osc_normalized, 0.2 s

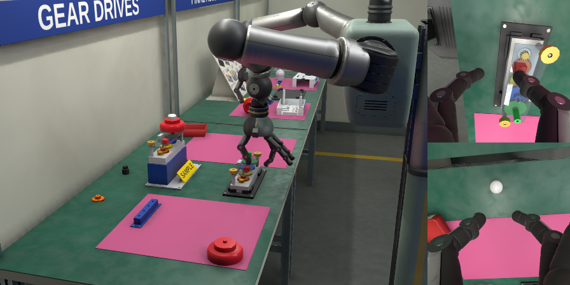R 545 -580 136, 0 0 -100, -100 0 0, 34, tips 0 -27 145, 23 100 131, 0 25 147, -23 102 129. L 378 62 104, 0 0 -100, 100 1 0, 38, tips 0 29 145, 23 -102 129, 0 -27 147, -23 -103 129. Base. Camera 115 1469 642, 26 -91 -32, -96 -27 -1

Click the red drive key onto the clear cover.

[0.000, 0.000, 0.000, 0.000, 0.000, 0.000, 0.46, 0.000, 0.000, 0.000, 0.000, 0.000, 0.000, 0.000, 0.000, 0.000, 0.000, 0.000, 0.000, -0.001, -0.001, -0.007, 0.000, 0.000, 0.000, 0.40, 0.000, 0.000, 0.000, 0.000, 0.000, 0.000, 0.000, 0.000, 0.000, 0.000, 0.008, 0.003, 0.000, 0.000, 0.000]
